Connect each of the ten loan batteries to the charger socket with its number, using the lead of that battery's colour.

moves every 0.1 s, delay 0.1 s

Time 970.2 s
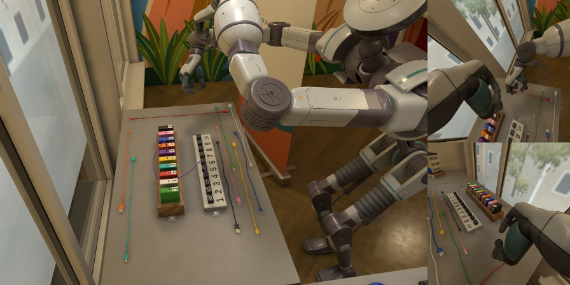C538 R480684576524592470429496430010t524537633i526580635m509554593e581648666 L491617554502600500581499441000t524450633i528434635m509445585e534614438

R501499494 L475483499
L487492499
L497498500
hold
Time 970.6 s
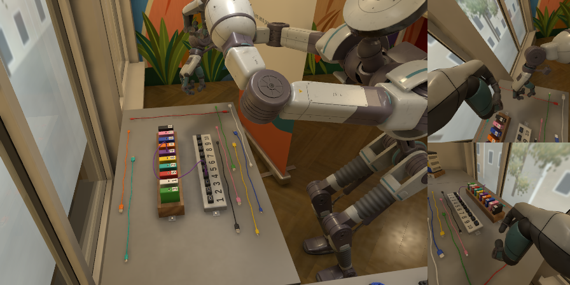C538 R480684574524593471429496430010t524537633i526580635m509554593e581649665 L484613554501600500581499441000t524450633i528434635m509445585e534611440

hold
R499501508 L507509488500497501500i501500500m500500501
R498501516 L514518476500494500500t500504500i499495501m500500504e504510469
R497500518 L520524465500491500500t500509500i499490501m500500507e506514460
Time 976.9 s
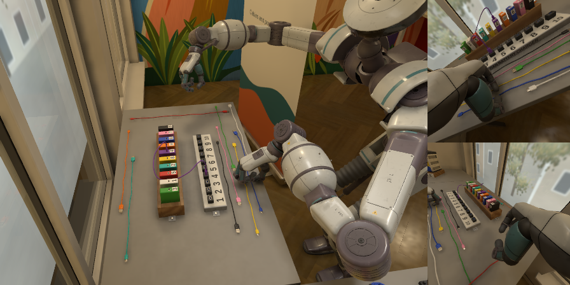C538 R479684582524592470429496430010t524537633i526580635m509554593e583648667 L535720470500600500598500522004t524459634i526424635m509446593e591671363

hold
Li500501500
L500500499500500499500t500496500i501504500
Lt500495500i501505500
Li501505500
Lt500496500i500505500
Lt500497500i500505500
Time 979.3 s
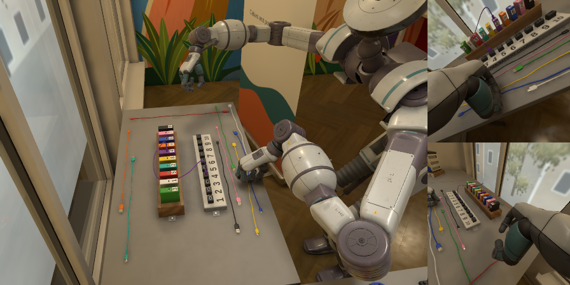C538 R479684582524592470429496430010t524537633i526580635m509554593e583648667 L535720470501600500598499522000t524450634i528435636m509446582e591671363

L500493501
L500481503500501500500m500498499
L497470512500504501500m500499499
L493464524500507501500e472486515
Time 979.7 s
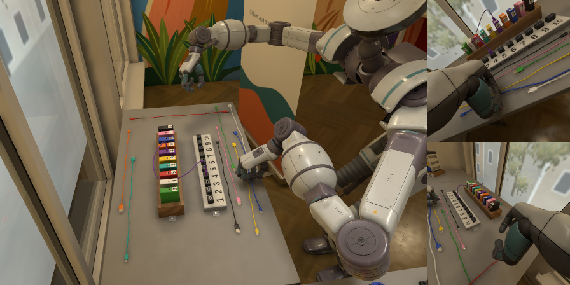C538 R479684582524593471429496430010t524537633i526580635m509554593e583648667 L535715471500600500598499521000t524450634i528435636m509444579e588669364

L490462535500510500500e463486523
L488464542500513499500e460486528
L488466544500514499500e461486531
L487466544500514500500e463484532
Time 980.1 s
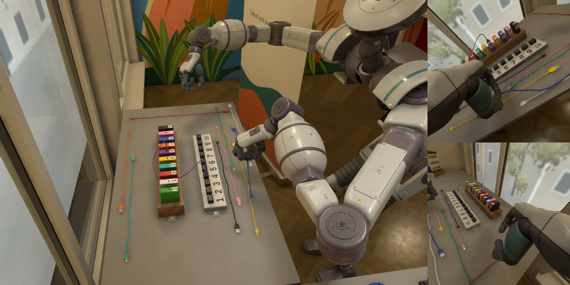C538 R479684582524592471429496430010t524537633i526580635m509554593e583648667 L531699486500600500600500505000t524450634i528435636m509444578e571663375

L488466544500513500500e464483532
L488466544501513500500e467483532
L488466544501514500500e470482533
L487466544501514500500e473482533
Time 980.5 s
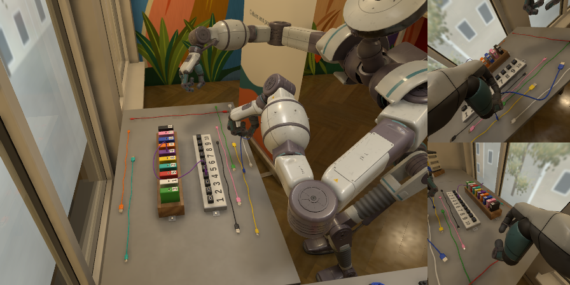C538 R479684582524593471429496430010t524537633i526580635m509554593e583648667 L525685505501600500599499485000t524450634i528435636m509444578e557655389

L487467544501514500500e475481533
L488466543501514501500
L488464541501513501500
L489461538501513500500
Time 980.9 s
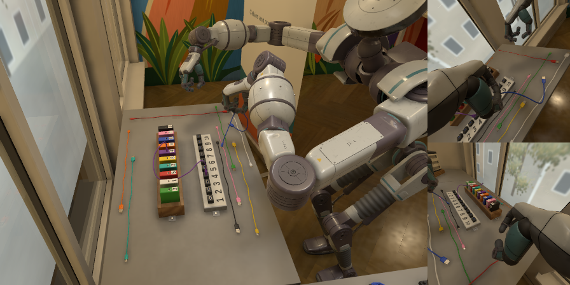C538 R479684582524593471429496430010t524537633i526580635m509554593e583648667 L520670523500600500594500465000t524450634i528435636m509444578e546647404

L491456532500513500500
L493451524500513500500e488470519
L496448515501512500500e492469513
L498448507501510500500
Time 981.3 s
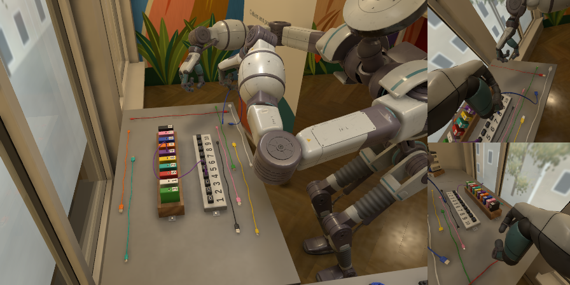C538 R479684582524592470429496430010t524537633i526580635m509554593e583647667 L516651536500600499585499448000t524450634i528435636m509444578e540634414

L491455507501507500500
L479462512
R500501498 L472468516
R500501494 L470471517
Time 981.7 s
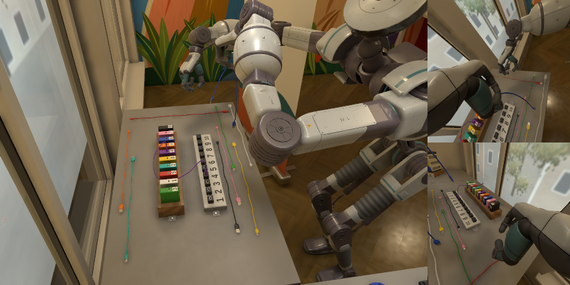C538 R479684581524593471429496430010t524537633i526580635m509554593e583648667 L510632540501600500580499441000t524450634i528435636m509444578e538625421

R501500491 L471472516
R502499489 L471473515
R502499490 L471474515e497478520
R501500491 L471477516e497481522
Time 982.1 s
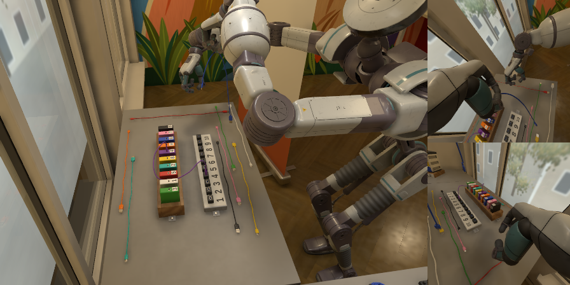C538 R480684578524593471429496430010t524537633i526580635m509554593e582649666 L498621547501600500581499441000t524450634i528435636m509444578e535616431

R501500492 L471478516e498482522
R501500493 L471480516
L480486511
R501501498 L492496505
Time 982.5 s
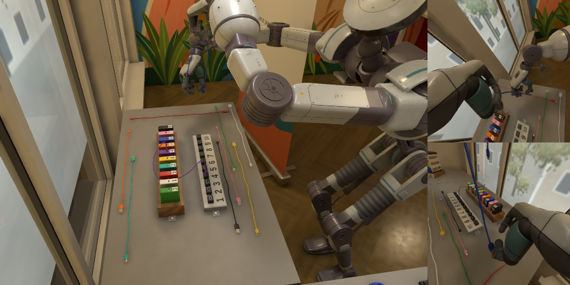C538 R480684575524593471429496430010t524537633i526580635m509554593e581649665 L486611553501600500581499441000t524450634i528435636m509444578e535609440

hold
hold
hold
hold
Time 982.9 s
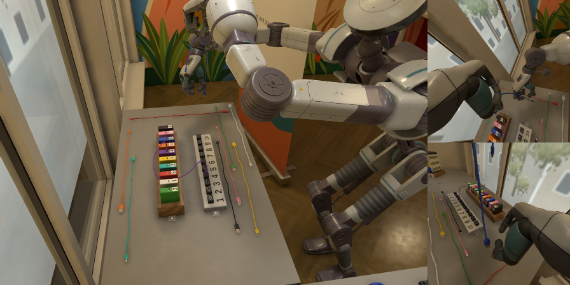C538 R480684574524593471429496430010t524537633i526580635m509554593e581649665 L485611554500600500581500441000t524450634i528435636m509444578e535609440

hold
hold
hold
hold
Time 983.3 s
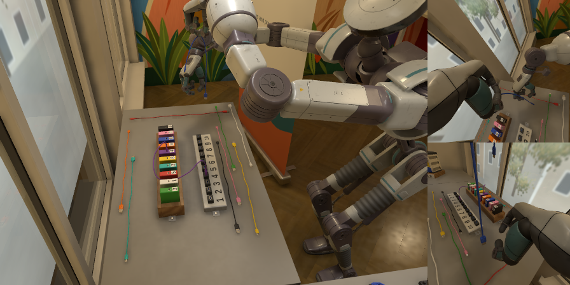C538 R480684574524592470428496430010t524537633i526580635m509554593e581649665 L485611554500600500581500441000t524450634i528435636m509444578e535610440

hold
hold
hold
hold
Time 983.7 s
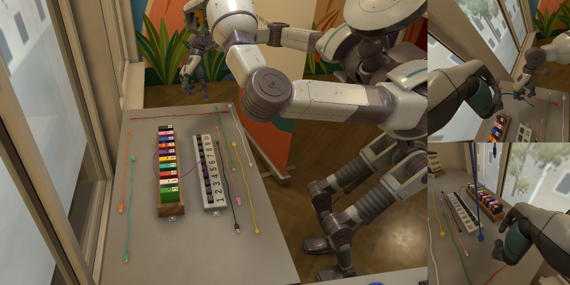C538 R480684574524592470428496430010t524537633i526580635m509554593e581649665 L485611554500600500581500441000t524450634i528435636m509444578e535610440

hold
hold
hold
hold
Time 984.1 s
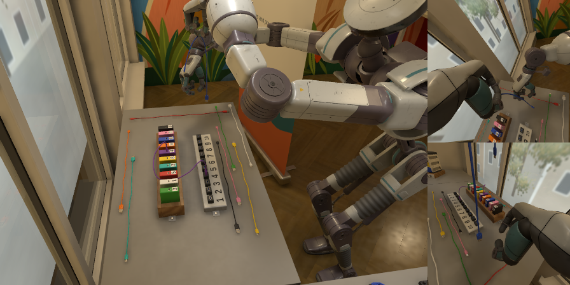C538 R480684574524592470428496430010t524537633i526580635m509554593e581649665 L485611554500600500581500441000t524450634i528435636m509444578e535610440

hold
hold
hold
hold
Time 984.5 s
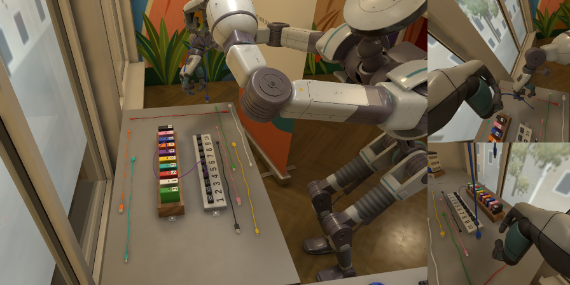C538 R480684574524592470428496430010t524537633i526580635m509554593e581649665 L485611554500600500581500441000t524450634i528435636m509444578e535610440

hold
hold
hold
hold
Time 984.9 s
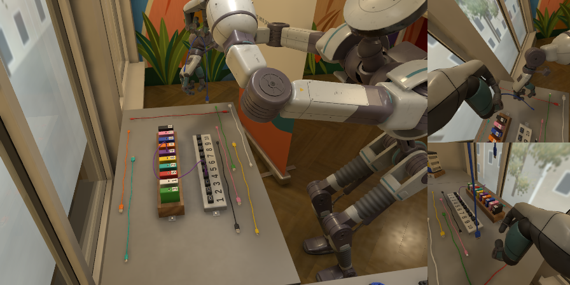C538 R480684574524592470428496430010t524537633i526580635m509554593e581649665 L485611554500600500581500441000t524450634i528435636m509444578e535610440

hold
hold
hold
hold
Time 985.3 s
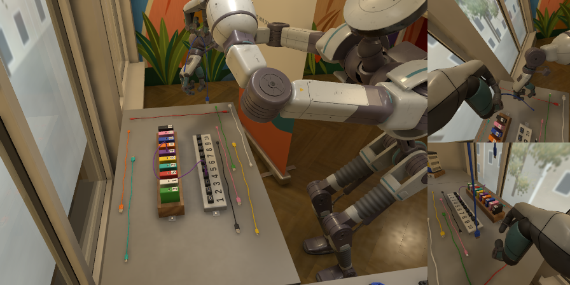C538 R480684574524592470428496430010t524537633i526580635m509554593e581649665 L485611554500600500581500441000t524450634i528435636m509444578e535610440

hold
R501500497500496500500
R502500494500492500500
R503501491500489500500
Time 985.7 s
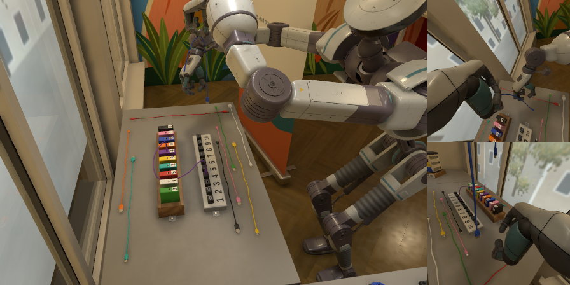C538 R481684573525593471431496427010t524537633i526580635m509554593e579650664 L485611554500600500581500441000t524450634i528435636m509444578e535610440

R504501490500487499500
R504501488500485499500
R504501488500484500500
R505502486500483500500
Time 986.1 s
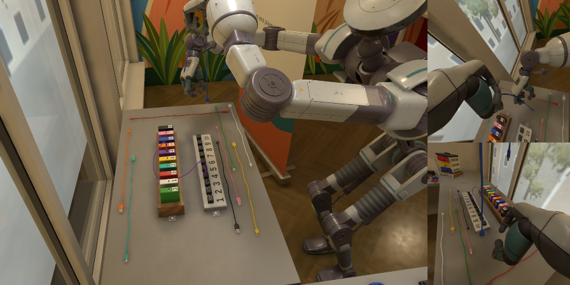C538 R482684569530592476447496415010t524537633i526580635m509554593e572654659 L485611554500600500581500441000t524450634i528435636m509444578e535610440

R506502487500483499500
R506501487500484499500
R505501489500486499500
R511501491500489500500
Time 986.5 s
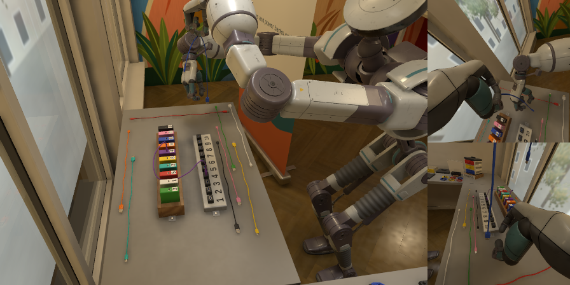C538 R485685564536592484468496405010t524537633i526580635m509554593e565658652 L485611554500600500581500441000t524450634i528435636m509444578e535610440

R517500493500493500500e500497502
R518500496500496500500e506496507
R515499498
R509500500
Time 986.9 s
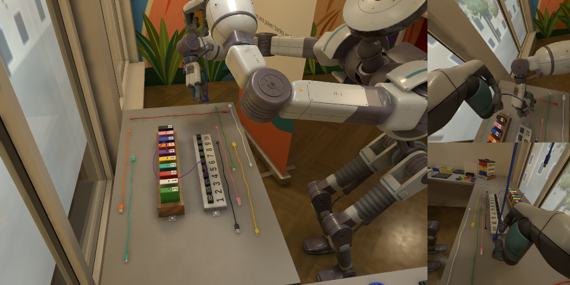C538 R491685562537592488478496403010t524537633i526580635m509554593e566657654 L485611554500600500581500441000t524450634i528435636m509444578e535610440

hold
hold
hold
hold
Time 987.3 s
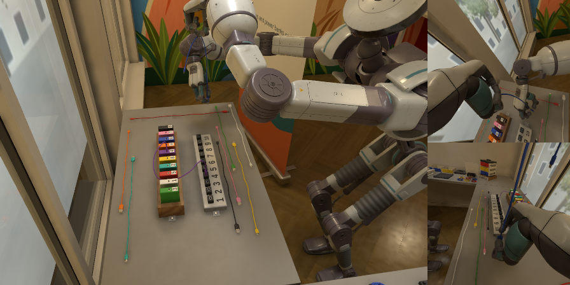C538 R493685562537592488478496403010t524537633i526580635m509554593e567657655 L485611554500600500581500441000t524450634i528435636m509444578e534610440

Ri500499500
Rt500503500i501496500
Rt500504500i501495500
hold
Rt500503500i500495500
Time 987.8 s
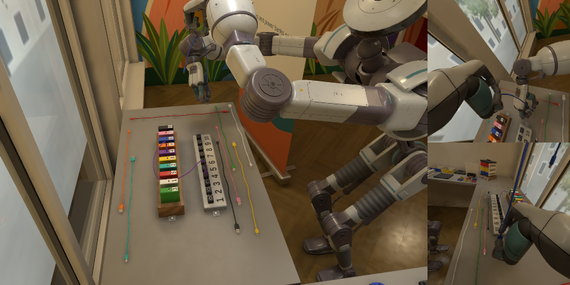C538 R493685562537592487478496403005t524539633i527576635m509554593e567657655 L485611554500600500581500441000t524450634i528435636m509444578e534610440

Rt500502500i500495500
Rt500502500
Rt500503500i501495500
Rt500504500i501495500
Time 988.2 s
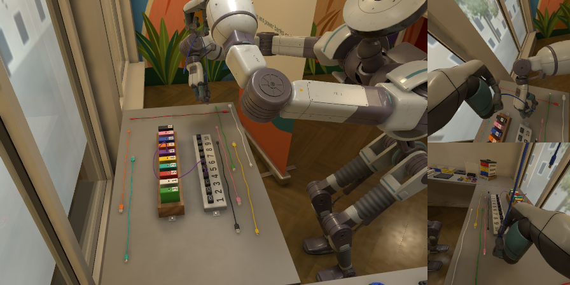C538 R493685562537592487478496403000t524542633i527571635m509554593e567657655 L485611554500600500581500441000t524450634i528435636m509444578e534610440

Rt500504500
Rt500502499i500498499
Rt501510495i501490494m500500497
Rt503519489i504483488m500499496
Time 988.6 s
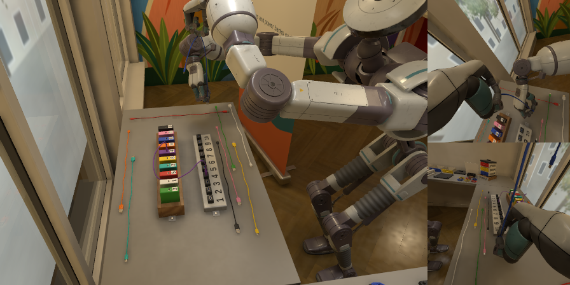C538 R493685562537592487478496403000t524544633i528568636m509554593e567657655 L485611554500600500581500441000t524450634i528435636m509444578e534610440

Rt504522486i505480485
Rm500500496
Rt503524486i505478485m500500496
Rm500500496
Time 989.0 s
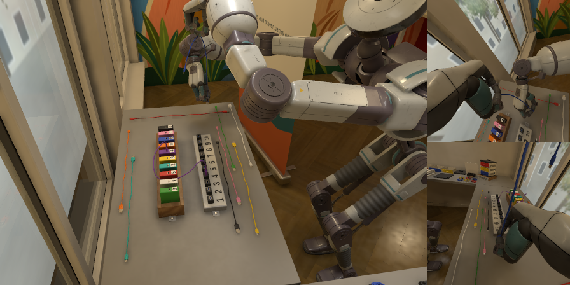C538 R493685562537592487478496403000t524545633i528567635m509554588e567657655 L485611554500600500581500441000t524450634i528435636m509444578e534610440

Rm500500496
hold
R500499500t504524485i505477484m500500496 L500500499
R498490508502504501500 L500505493503496499500
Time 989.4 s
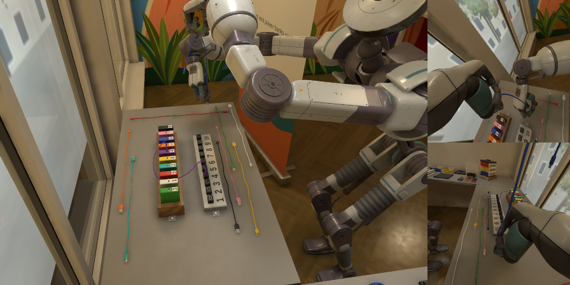C538 R493685562537592487478496403000t524545633i528567636m509554583e567657655 L485611554500600500581500441000t524450634i528435636m509444578e535610440

R496478518503509502500m500501497 L501512486507491498500
R494468524503512502500 L502517479509488497500
R494463526504514503500 L504518476510487496500
R494461526504515503500t504525485i505477484m500502498 L504519476511486496500
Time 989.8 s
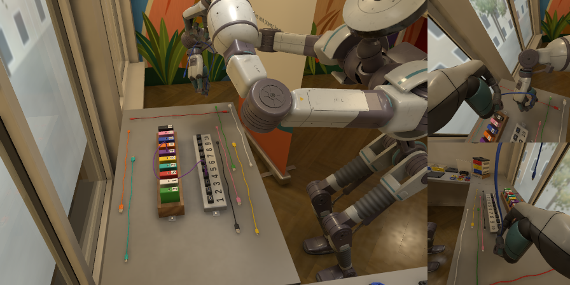C538 R491676569533593487465499406000t524545633i528567636m509555580e572650660 L485616548503599510588503452000t524450634i528435636m509444578e535619430

R494459525504515503500 L503520476511486496500
R494460522505515503500e513478511 L503520478511486496500e508526470
R494459520505516504500 L502521480511486495500
R495459515505516504500 L502520484512487496500
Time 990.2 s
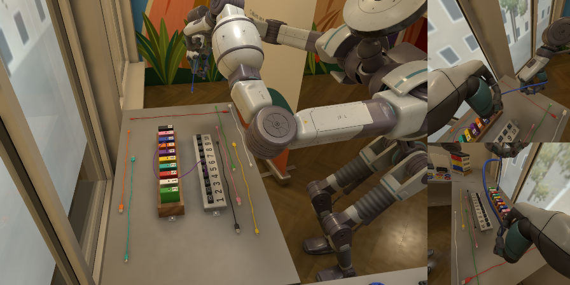C538 R488658580525596486445503417000t524545634i528567636m509556578e577641665 L487624539504596528596504472000t524450634i528435636m509444578e539631417

R496459512505515503500 L502521488513488496500
R496459509504515503500 L501521495514490497500
R496459507504516504500 L499522500514490498500
R497460503505516504500 L498521508515491498500
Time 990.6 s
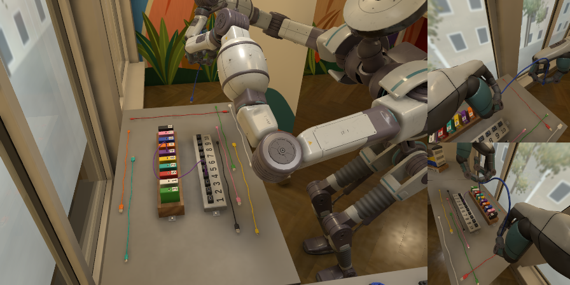C538 R485641584517598488427504432000t524545634i528567636m509556578e578635666 L487633536503588547599503490000t524450634i528435636m509444578e543646411

R498459500505515503500e491486496 L497520513516492499500
R498459497505515503500 L497520518517493500500
R498459493505515504500 L497520521518494500500
R499460489505515504500 L496521524518494500500e510543511
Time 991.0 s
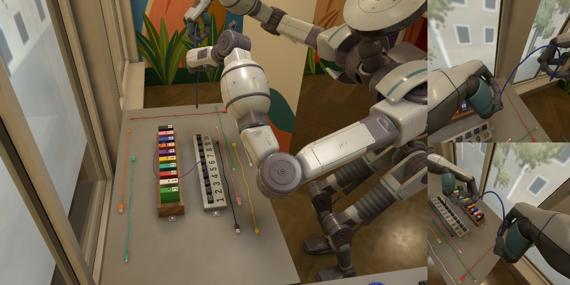C538 R484624585510599491413504451000t524545634i528567636m509556578e572630663 L486640543497575566600502502000t524450634i528435636m509444578e546663413

R499460487505516503500 L496521525518494501500
R499461485505516503500 L497520526517495501500
R500461483505514504500 L497519525517495501500
R501466484504512503500 L497517522515495501500
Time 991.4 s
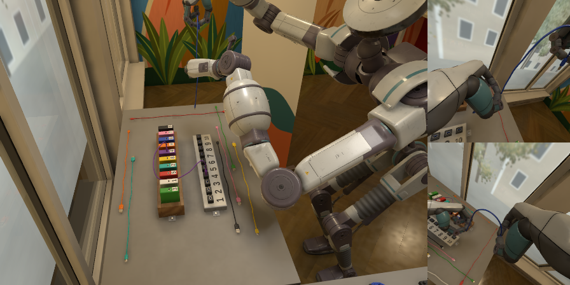C538 R483607579503600496404502473000t524545634i528567636m509556578e561623655 L484648554491556583600501510000t524450634i528435636m509444578e552682420

R501473486504510502500e481480483 L498515518513495501500
R500484491503506501500 L499509511508497501500
R500494496501502501500
L500500501
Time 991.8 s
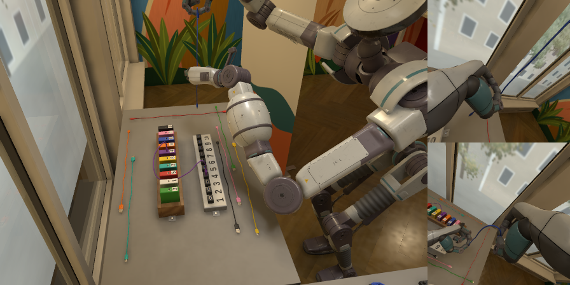C538 R483597574501600500401501485000t524545634i528567636m509556578e556617650 L483652560486542589599500515000t524450634i528435636m509444578e556692425

hold
R500500501500500500500
hold
hold
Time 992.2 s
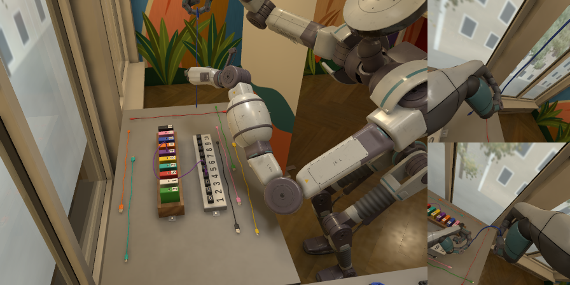C538 R483597575500600500401500485000t524545634i528567636m509556578e556617650 L483652561486542589599501515000t524450634i528435636m509444578e556692426

Lt501495496i501505496m500501503
R500500500 Lt500505498i499494498m500502509
Lt500512499i499487499m500501509
Lt500513500i498485500
